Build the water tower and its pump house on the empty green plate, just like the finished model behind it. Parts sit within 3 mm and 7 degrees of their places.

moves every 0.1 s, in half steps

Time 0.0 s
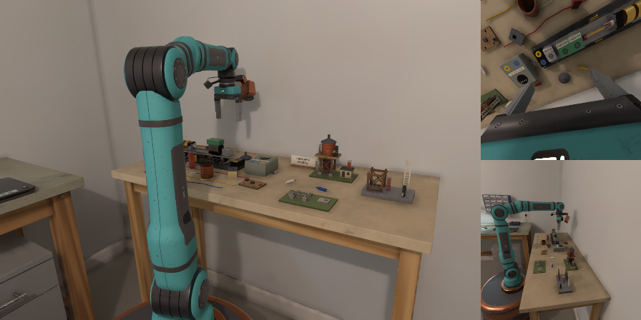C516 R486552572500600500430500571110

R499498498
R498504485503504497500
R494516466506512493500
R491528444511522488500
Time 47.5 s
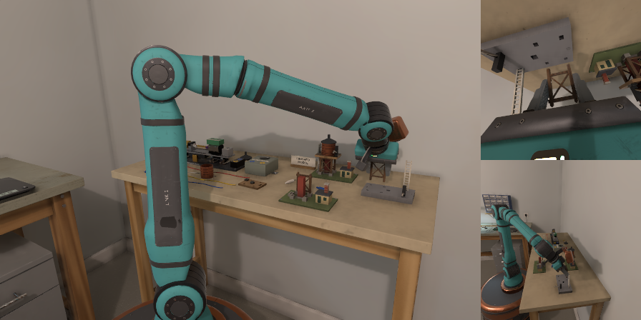C516 R605583488533578552416499554045

R417442477
R393444473
R380450470
R374456469
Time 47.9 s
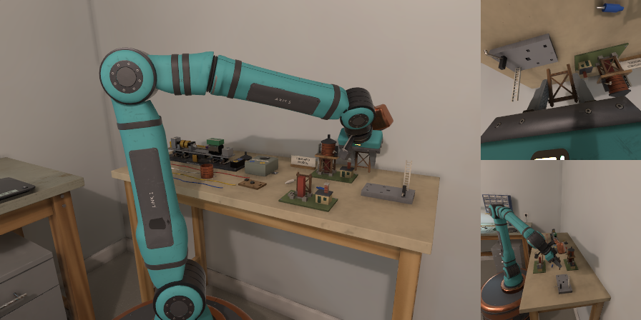C516 R589573484534578553416500554045

R372464466
R370470466
R368478467500498500500
R366486467
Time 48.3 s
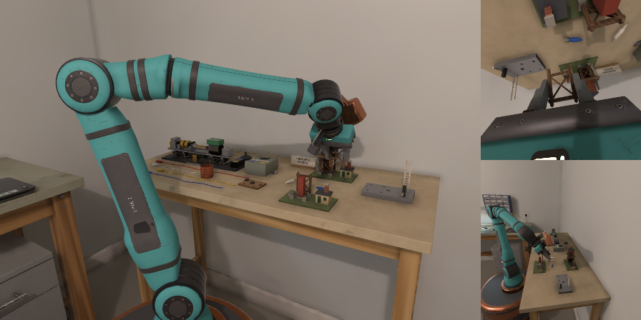C516 R567568478534578553416500554045

R366496467
R372508468
R389530473
R415552479
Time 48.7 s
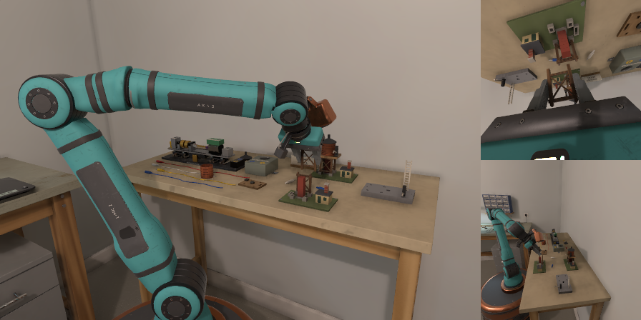C516 R546569473534578553416500554045

R453574488
R486584497
R502578500
R504560499
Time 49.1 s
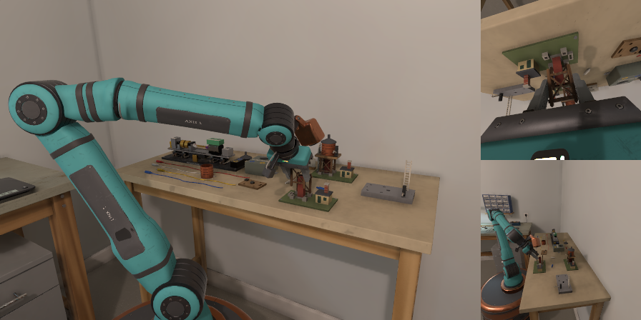C516 R540582472533578553416500554045

R500536498
hold
hold
hold
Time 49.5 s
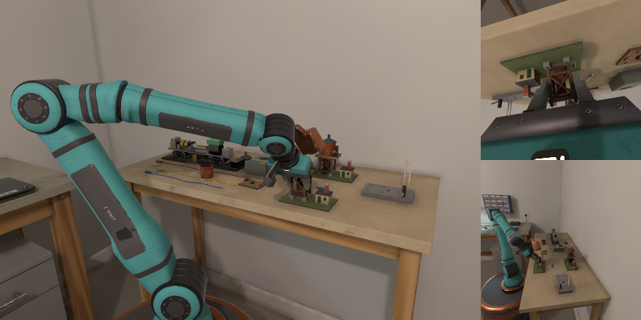C516 R540587472533578553416500554045

hold
hold
hold
R502498499
hold
R502500499
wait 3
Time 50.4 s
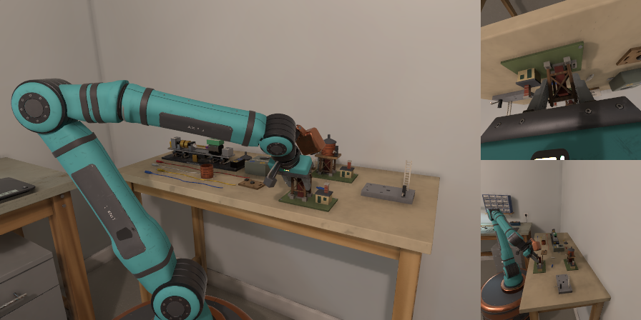C516 R541587472533578553416500554045

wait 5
R500500498
R500502498
R500506498
R500510498
R500512498
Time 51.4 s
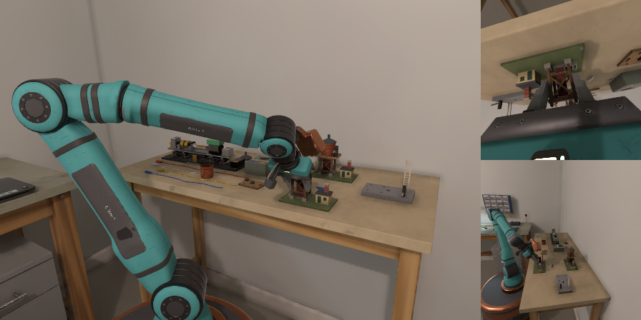C516 R541588472533578553416500554045

R500512498
R500512498
R500510498
hold
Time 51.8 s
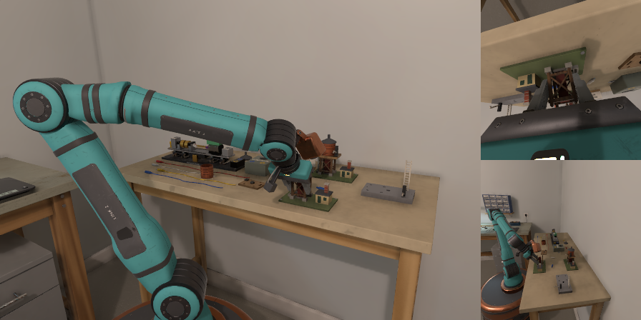C516 R541590472533578553416500554045

hold
hold
R500498498500500500500
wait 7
R500498498500500500510
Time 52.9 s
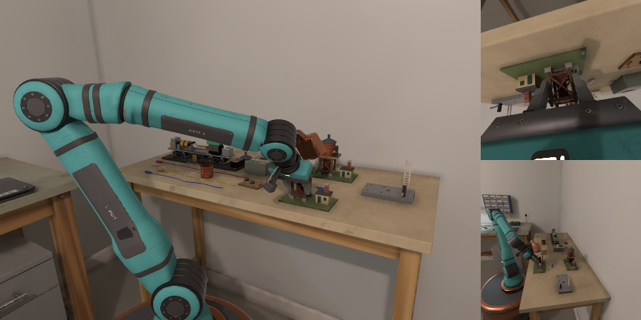C516 R541590472533578553416499554046

R500498498500500500507
hold
hold
R497496497
R489478485498500500500
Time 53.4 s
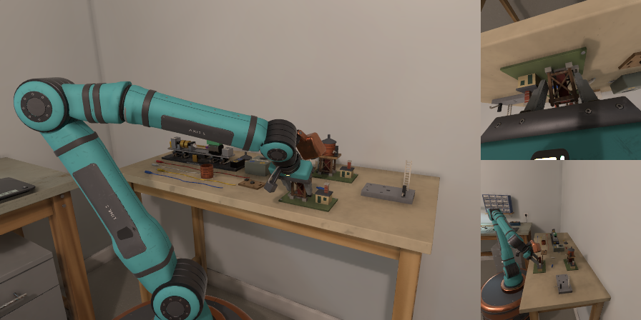C516 R541590472533578553416499554052

R480460472
R473452467498492500500
R471458468498484500500
R462468478498474500500
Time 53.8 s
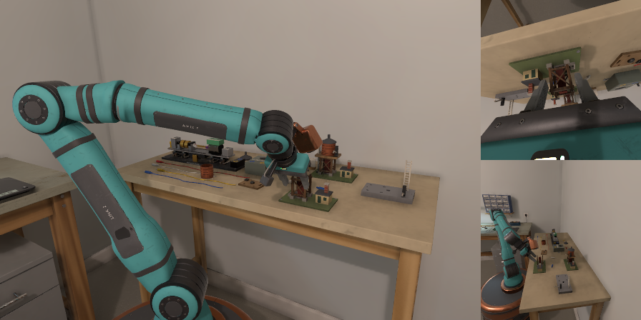C516 R537584467531579553414500550052

R451474488498466501500
R441476504498460501500
R438480518498456501503
R443484531498454501500
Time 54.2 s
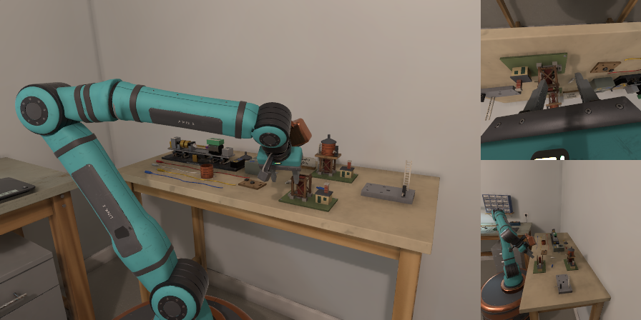C516 R528580467519579558405501531055

R449486539498454501503
R456488543498454501500
R462490546498454501503
R468494548498454501500
